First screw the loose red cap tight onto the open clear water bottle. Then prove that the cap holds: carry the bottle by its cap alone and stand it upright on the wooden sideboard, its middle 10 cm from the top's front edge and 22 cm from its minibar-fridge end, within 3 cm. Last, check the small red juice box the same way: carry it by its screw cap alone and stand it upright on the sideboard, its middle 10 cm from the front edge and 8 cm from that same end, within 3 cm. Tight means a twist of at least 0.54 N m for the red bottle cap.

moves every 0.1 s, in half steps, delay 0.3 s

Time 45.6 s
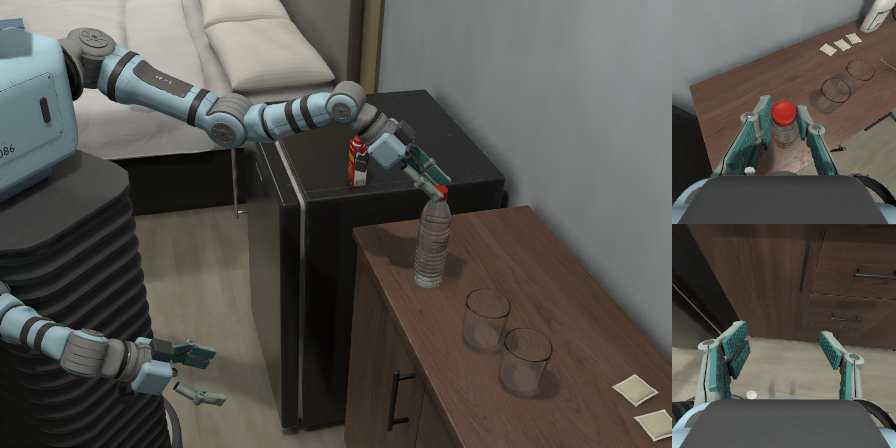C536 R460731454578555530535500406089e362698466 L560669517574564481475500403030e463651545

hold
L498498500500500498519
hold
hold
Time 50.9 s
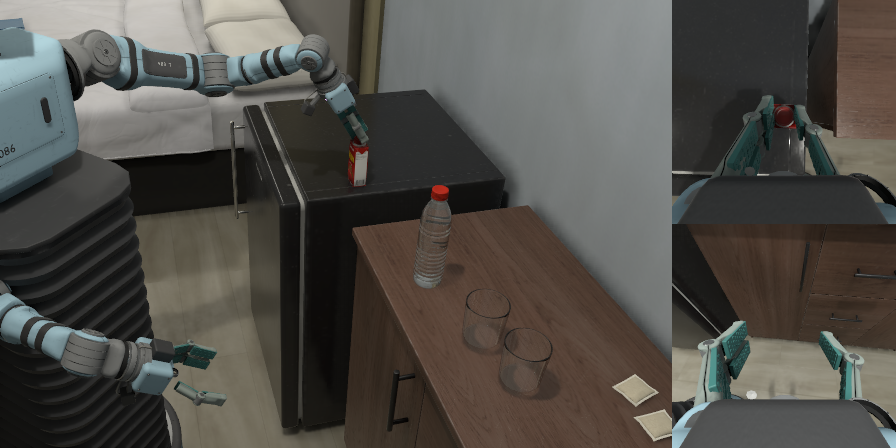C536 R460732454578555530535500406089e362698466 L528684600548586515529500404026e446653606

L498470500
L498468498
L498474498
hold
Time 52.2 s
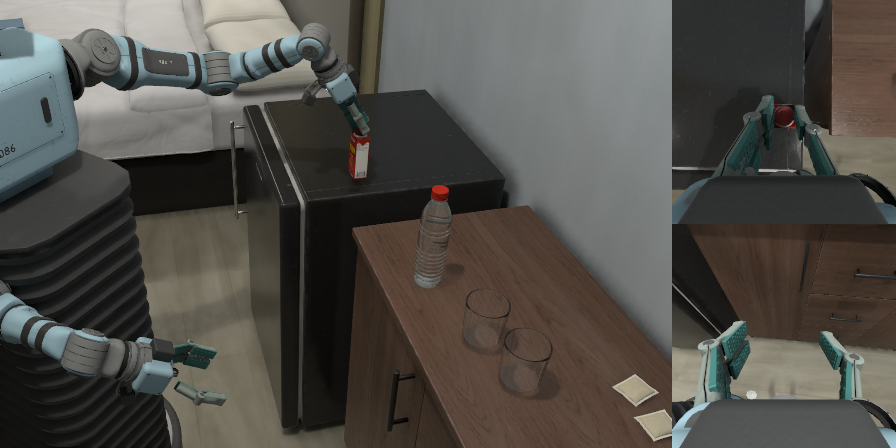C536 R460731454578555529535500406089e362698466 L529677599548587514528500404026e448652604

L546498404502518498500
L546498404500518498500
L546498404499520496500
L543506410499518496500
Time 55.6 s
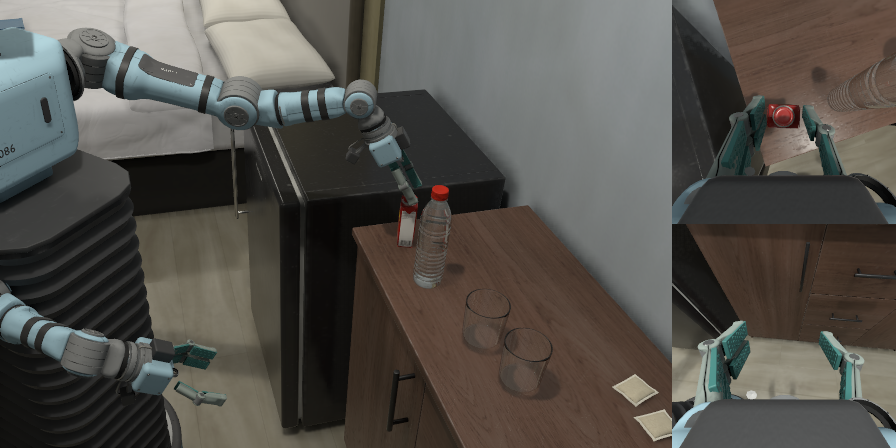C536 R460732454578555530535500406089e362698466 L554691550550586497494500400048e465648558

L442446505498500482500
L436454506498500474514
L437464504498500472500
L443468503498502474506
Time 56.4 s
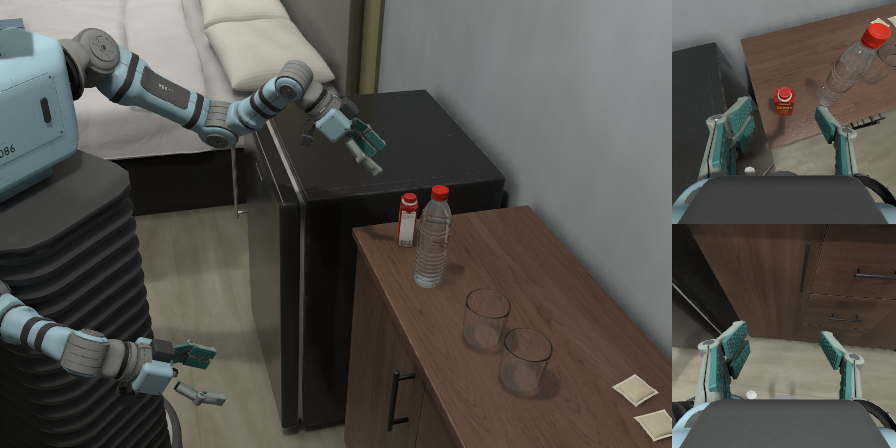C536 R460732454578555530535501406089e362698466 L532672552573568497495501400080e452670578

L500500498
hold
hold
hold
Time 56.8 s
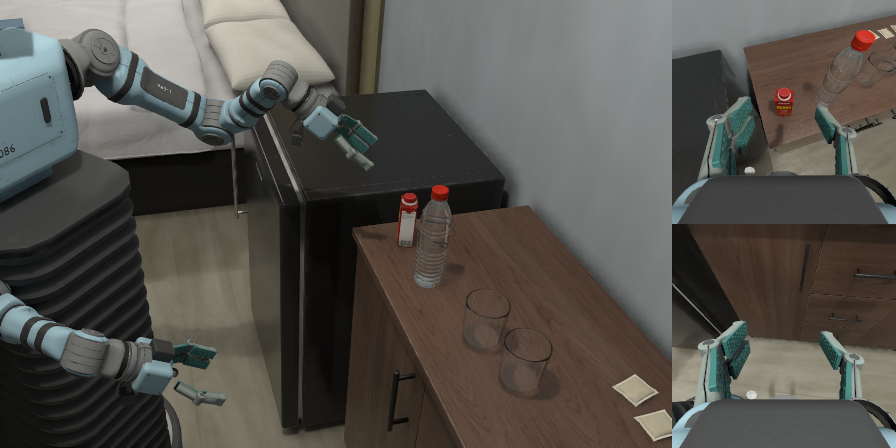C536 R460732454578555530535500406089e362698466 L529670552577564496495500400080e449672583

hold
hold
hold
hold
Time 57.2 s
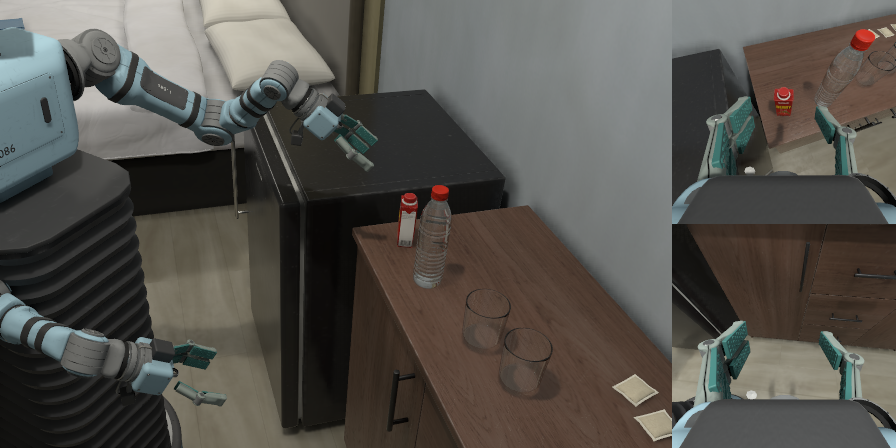C536 R460732454578555530535500406089e362698466 L529671552577564496495500400080e449671583

hold
hold
hold
hold
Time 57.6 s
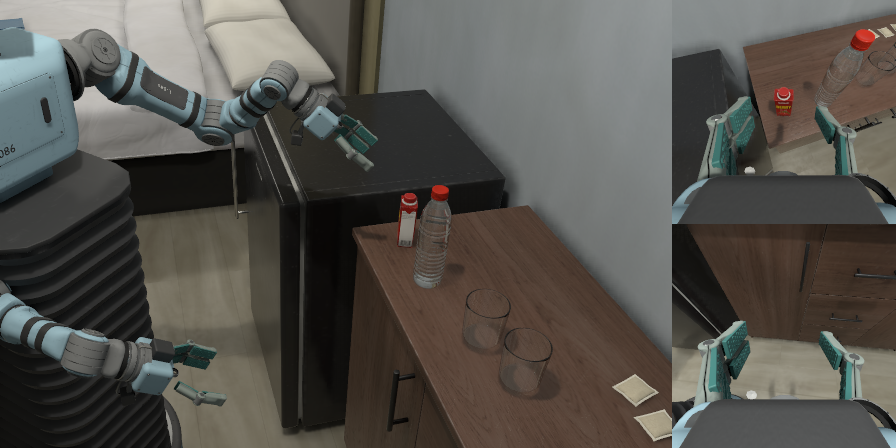C536 R460732454578555530535500406089e362698466 L529671552577564496495500400080e449671583

done
